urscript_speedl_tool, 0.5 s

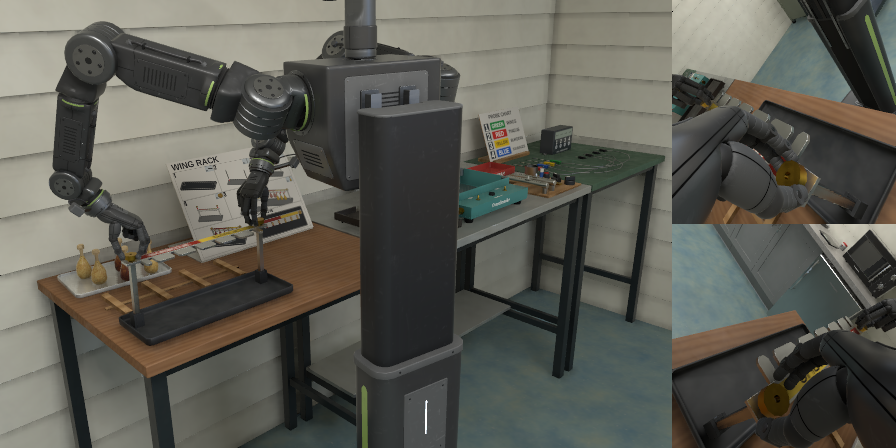R -206 495 1525, 0 100 0, -40 0 -92, 36, tips 13 15 105, 20 63 105, 5 64 105, -8 34 56, -18 33 50. L -456 495 1293, 0 100 0, -95 0 -32, 20, tips 13 -22 104, 20 -54 105, 5 -55 106, -9 -36 47, -18 -35 43. Base. Camera 1534, -1 32 95, 100 2 0

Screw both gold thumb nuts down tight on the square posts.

speedl(in_tool([0.002, -0.001, 0.002, 0.00, -0.01, 0.01]), a=5) # right
rq_move(228) # right
set_thumb([0.000, 0.018, 0.000]) # right
set_index([0.000, -0.018, 0.000]) # right
set_middle([0.000, -0.018, 0.000]) # right
set_ring([0.000, 0.000, 0.000]) # right
set_little([0.000, 0.000, 0.000]) # right
speedl(in_tool([0.001, 0.000, 0.000, 0.00, 0.00, -0.03]), a=5) # left
rq_move(180) # left
set_thumb([-0.003, 0.044, 0.013]) # left
set_index([0.003, -0.022, 0.005]) # left
set_middle([0.002, -0.026, 0.009]) # left
set_ring([0.000, 0.000, 0.000]) # left
set_little([0.000, 0.000, 0.000]) # left
set_base([0.000, 0.000, 0.000])
